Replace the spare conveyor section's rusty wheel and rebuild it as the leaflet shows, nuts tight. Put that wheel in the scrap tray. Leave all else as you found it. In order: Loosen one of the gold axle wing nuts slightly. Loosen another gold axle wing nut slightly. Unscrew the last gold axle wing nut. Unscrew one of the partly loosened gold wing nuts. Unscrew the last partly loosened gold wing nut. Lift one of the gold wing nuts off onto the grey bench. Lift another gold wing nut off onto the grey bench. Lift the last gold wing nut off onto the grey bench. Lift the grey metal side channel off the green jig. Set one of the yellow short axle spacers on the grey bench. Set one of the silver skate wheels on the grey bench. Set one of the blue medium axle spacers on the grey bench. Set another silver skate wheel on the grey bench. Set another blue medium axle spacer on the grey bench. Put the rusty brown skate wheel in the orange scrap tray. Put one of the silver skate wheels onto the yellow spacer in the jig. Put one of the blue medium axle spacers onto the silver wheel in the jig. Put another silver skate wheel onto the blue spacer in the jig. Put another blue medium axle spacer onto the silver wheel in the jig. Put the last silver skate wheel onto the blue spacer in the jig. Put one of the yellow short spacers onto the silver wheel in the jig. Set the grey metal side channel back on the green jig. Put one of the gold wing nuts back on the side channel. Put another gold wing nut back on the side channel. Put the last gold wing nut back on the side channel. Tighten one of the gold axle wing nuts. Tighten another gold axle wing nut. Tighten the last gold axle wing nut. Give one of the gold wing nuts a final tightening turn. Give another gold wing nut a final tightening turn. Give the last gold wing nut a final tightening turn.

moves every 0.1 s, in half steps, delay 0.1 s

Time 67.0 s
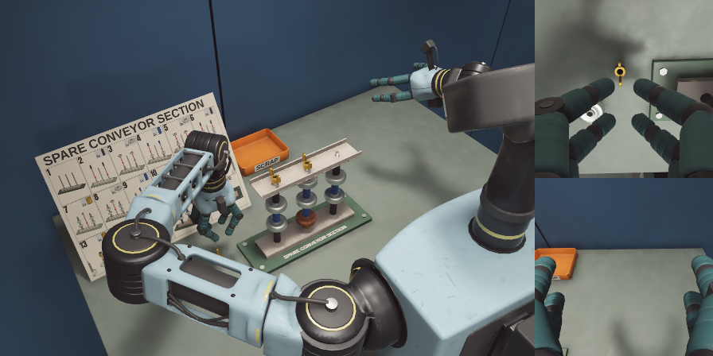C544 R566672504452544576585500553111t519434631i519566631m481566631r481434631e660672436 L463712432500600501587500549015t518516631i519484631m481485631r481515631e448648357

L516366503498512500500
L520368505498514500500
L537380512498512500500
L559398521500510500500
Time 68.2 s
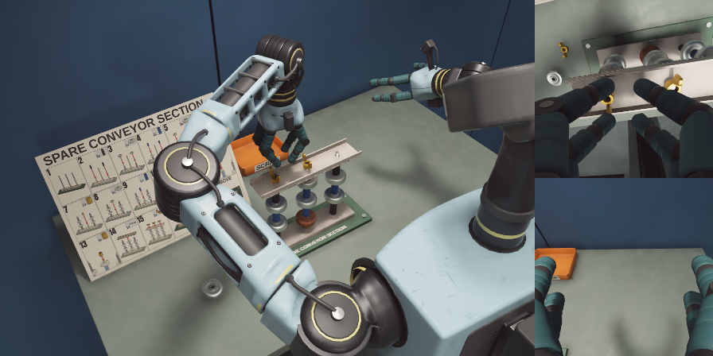C544 R566672504452544576585500553111t519434631i519566631m481566631r481434631e660672436 L501675447499600500593501537015t518516631i519484631m481484631r481515631e467631379

L549504515
L522502505
hold
hold
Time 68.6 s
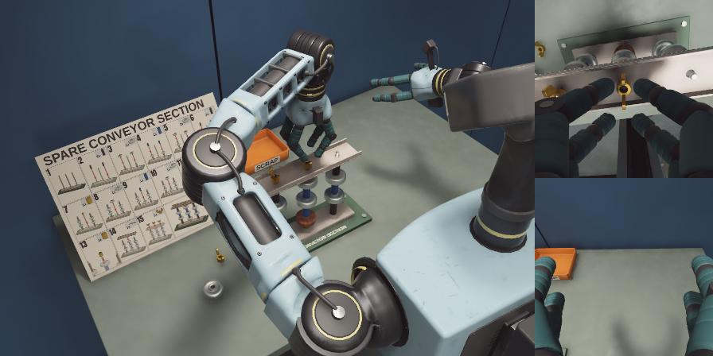C544 R567672504452544576585500553111t519434631i519566631m481566631r481434631e660672436 L512676451499600500593501537015t518516631i519484631m481484631r481515631e474631385

hold
L498512496500498500500
L498526496500496500500
L498536496
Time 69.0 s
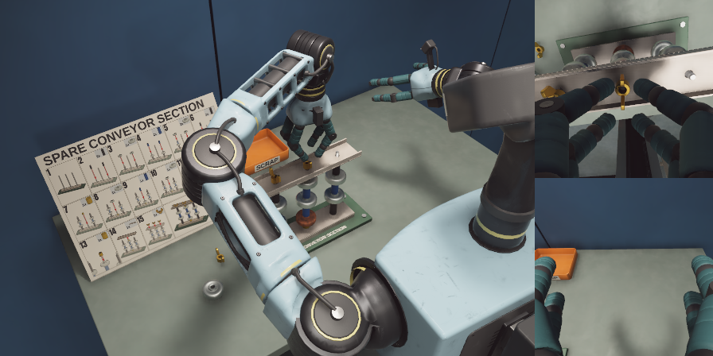C544 R567672504452544576585500553111t519434631i519566631m481566631r481434631e660672436 L512677451500600500593500538015t518516631i519484631m481484631r481515631e474631385

L498536496500496498500
L498526496
hold
hold
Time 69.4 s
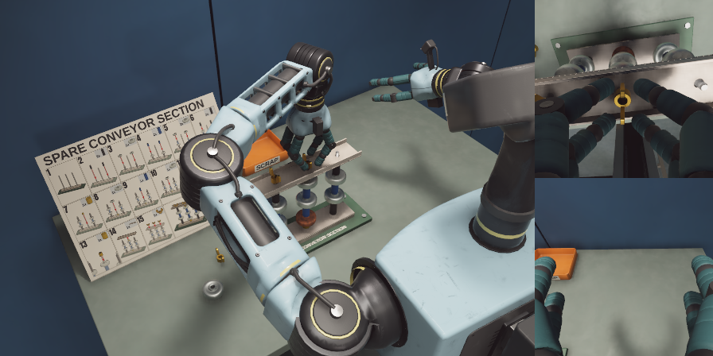C544 R567672504452544576585500553111t519434631i519566631m481566631r481434631e660672436 L512682451500600500592500540015t518516631i519484631m481484631r481515631e472634385

hold
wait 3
L496498496
hold
hold
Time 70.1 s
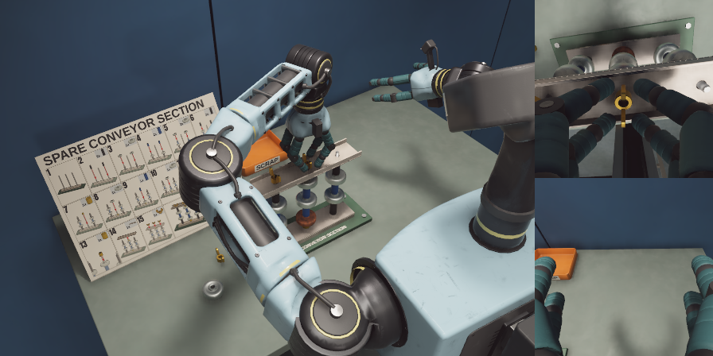C544 R567672504452544576585500553111t519434631i519566631m481566631r481434631e660672436 L511683451500600500592500540015t518516631i519484631m481484631r481515631e472634385

hold
Lt500496500i500505500m500505500r500495500
hold
Lt500496500i500505500m500505500r500495500
Lt500496500i500505500m500505500r500495500
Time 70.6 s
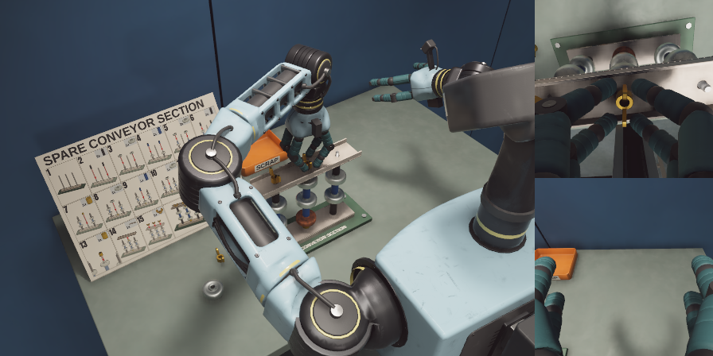C544 R567672504452544576585500553111t519434631i519566631m481566631r481434631e660672436 L511683451500600500592500540010t518513631i519487631m481487631r481512631e472634385

Lt500496500i500505500m500505500r500495500
Lt500496500i500505500m500505500r500495500
L500500496500492500500t500496500i500503500m500501500r500500499
L500500496500456500500t500497499i500506497m500506497r500493497
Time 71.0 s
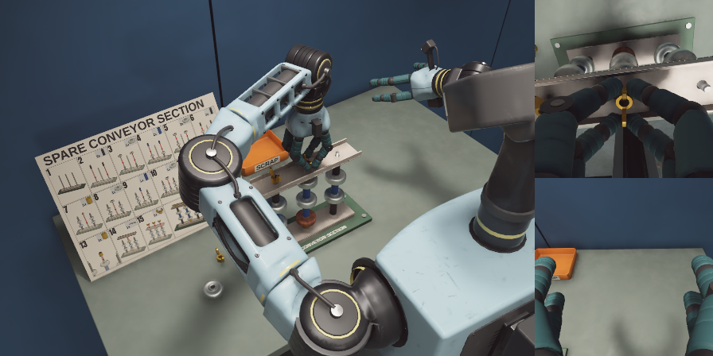C544 R567672504452544576585500553111t519434631i519566631m481566631r481434631e660672436 L511683451500600500592500540002t518509631i519491631m481491631r481509632e472634385

L498500496500416500500t500494497i500512494m500512494r500487494e506486500
L498500496500386500500t500490495i500516491m500518491r500483492
L500498498500376502500t500490495i500515492
L498498498500374500500
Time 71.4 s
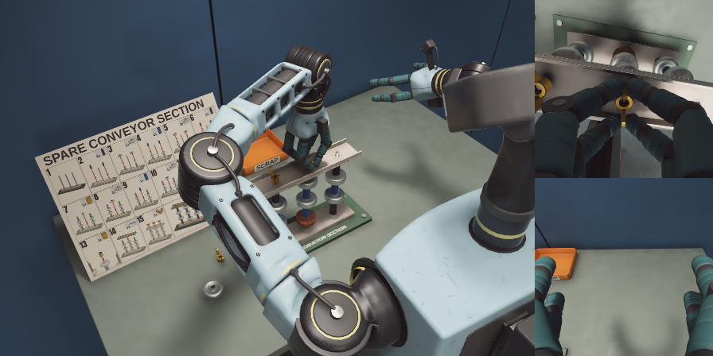C544 R567672504452544576585500553111t519434631i519566631m481566631r481434631e660672436 L511683451500600500568500573000t518509631i519493631m481492631r481507631e472632384

L498498498500374500500r500485493
L498498496500372500500m500516492
L498498498500372502500
L498498498500372502500
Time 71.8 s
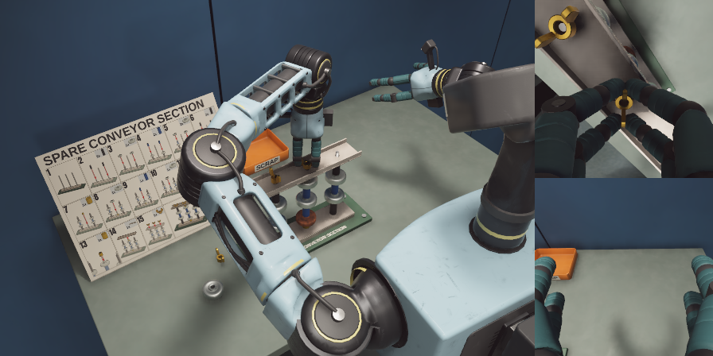C544 R567671504452544576585500553111t519434631i519566631m481566631r481434631e660672436 L511683451501600500498500600000t518508631i519493631m481492631r481507631e473630384

L498498498500374500500
L498498498500374500500e510480497
L498496498500380500500
L500494496500416500500
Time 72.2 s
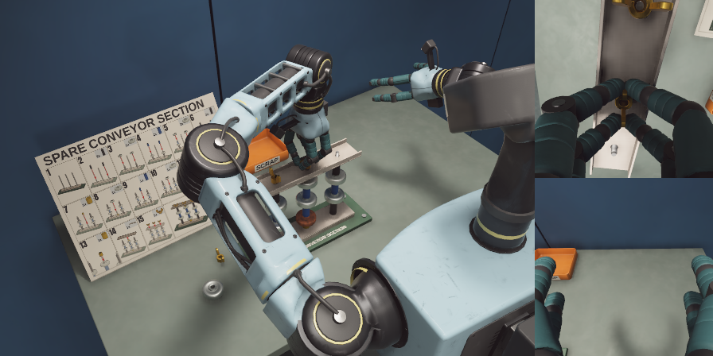C544 R567671504452544576585500553111t519434631i519566631m481566631r481434631e660672436 L511683451500600500436500577000t518508630i519493631m481492631r481507631e474628383

L500490496500456500500m500517491
L498488496
L498488498
hold
